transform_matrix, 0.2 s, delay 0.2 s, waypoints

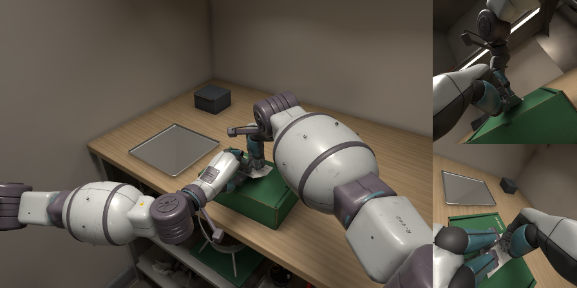R 813 19 99, 1 0 -100, 76 65 1, 0, tips 20 53 152, 30 63 154, 6 61 153. L 744 16 116, 82 1 -57, -57 0 -82, 0, tips 22 -46 153, 29 -65 154, 6 -65 154. Base. Camera 188 -345 660, 64 52 -56, 60 -80 -5
right matrix: -0.650 0.760 0.008 0.813 0.760 0.650 0.002 0.019 -0.003 0.007 -1.000 0.099; gripper: 0.000; thumb: 0.020 0.053 0.152; index: 0.030 0.063 0.154; middle: 0.006 0.061 0.153
left matrix: 0.002 -0.572 0.820 0.744 -1.000 0.004 0.006 0.016 -0.007 -0.820 -0.572 0.116; gripper: 0.000; thumb: 0.022 -0.046 0.153; index: 0.029 -0.065 0.154; middle: 0.006 -0.065 0.154
base: 0.000 0.000 0.000

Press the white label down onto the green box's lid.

right matrix: -0.649 0.761 0.006 0.814 0.761 0.649 -0.004 0.016 -0.007 0.002 -1.000 0.095; thumb: 0.025 0.075 0.142; index: 0.029 0.046 0.147; middle: 0.006 0.056 0.151
left matrix: 0.002 -0.572 0.820 0.744 -1.000 0.004 0.005 0.015 -0.007 -0.820 -0.572 0.119; gripper: 0.018; thumb: 0.022 -0.036 0.153; index: 0.029 -0.076 0.154; middle: 0.006 -0.076 0.154
